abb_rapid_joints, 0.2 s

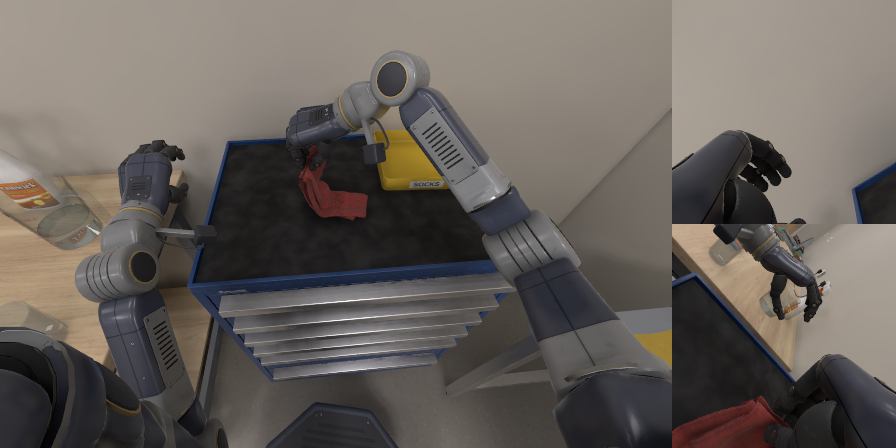R joints 2 75 -47 69 79 -76 -49, 541 123 321, 28 21 -94, -15 97 18, 3, tips 18 33 124, 22 52 126, 2 50 126, -13 47 122, -28 48 109. L joints 62 4 -33 130 21 -42 -13, 487 359 319, 79 21 -57, -55 -15 -82, 42, tips 15 -18 124, 21 -76 125, 4 -75 126, -13 -76 122, -28 -78 109. Torso joints 565. Base. Head 7 50. Camera 110 10 663, 64 8 -77, 12 -99 0
T_ROB_R: MoveAbsJ [2.4,75.1,-47.4,68.6,78.8,-75.7,-48.8], vmax, fine, tool0;
T_ROB_R: g_MoveTo 2.8;
T_ROB_R: Set_thumb [17.7,33.4,124.4];
T_ROB_R: Set_index [21.6,52.3,126.2];
T_ROB_R: Set_middle [2.4,50.1,126.4];
T_ROB_R: Set_ring [-12.6,46.9,122.2];
T_ROB_R: Set_little [-27.6,48.5,109.4];
T_ROB_L: MoveAbsJ [62.3,3.8,-33.0,130.0,21.2,-42.4,-13.3], vmax, fine, tool0;
T_ROB_L: g_MoveTo 42.3;
T_ROB_L: Set_thumb [14.9,-18.3,124.2];
T_ROB_L: Set_index [21.1,-75.8,125.4];
T_ROB_L: Set_middle [4.3,-75.4,125.6];
T_ROB_L: Set_ring [-12.9,-75.8,122.0];
T_ROB_L: Set_little [-27.9,-77.7,109.0];
Set_torso [564.9];
Set_base [0.0,0.0,0.0];
Set_head [6.9,50.0];

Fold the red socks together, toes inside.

T_ROB_R: MoveAbsJ [5.1,72.2,-45.9,70.8,80.0,-75.5,-48.9], vmax, fine, tool0;
T_ROB_R: g_MoveTo 0.0;
T_ROB_R: Set_thumb [21.1,76.6,100.5];
T_ROB_R: Set_index [17.8,24.5,111.4];
T_ROB_R: Set_middle [5.7,35.3,117.8];
T_ROB_R: Set_ring [-12.5,46.5,122.0];
T_ROB_L: MoveAbsJ [62.2,3.8,-33.1,130.1,20.9,-42.4,-13.1], vmax, fine, tool0;
T_ROB_L: g_MoveTo 42.6;
T_ROB_L: Set_thumb [15.0,-18.6,124.3];
T_ROB_L: Set_index [21.0,-75.5,125.3];
T_ROB_L: Set_middle [4.4,-75.1,125.6];
T_ROB_L: Set_ring [-12.9,-75.5,122.0];
T_ROB_L: Set_little [-27.9,-77.1,109.0];
Set_base [-0.1,-0.1,0.0];
